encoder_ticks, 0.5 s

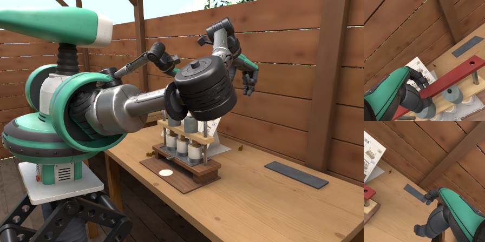R joints 131 66 -97 110 -95 81 -136, 510 -259 388, 0 0 -100, 100 -1 0, 60, tips 15 9 124, 23 84 125, 6 84 125, -10 40 66, -21 39 59. L joints 96 31 -67 111 57 -101 70, 504 36 331, 5 0 -100, -100 0 -5, 23, tips 15 -25 125, 24 -63 126, 6 -63 125, -10 -43 56, -22 -42 51. Torso joints 236. Base. Camera -154 -842 553, 57 77 -28, 80 -60 -3
3543,2803,948,3296,969,2973,506,60,15,9,124,23,84,125,6,84,125,-10,40,66,-21,39,59,3142,2397,1285,3310,2691,902,2841,23,15,-25,125,24,-63,126,6,-63,125,-10,-43,56,-22,-42,51,236,0,0,2048

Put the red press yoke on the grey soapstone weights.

3543,2804,948,3297,969,2973,506,60,15,9,124,23,84,125,6,84,125,-10,40,66,-21,39,59,3134,2400,1281,3315,2684,906,2846,8,18,-47,119,22,-51,122,6,-55,122,-10,-43,56,-21,-42,51,236,0,0,2048
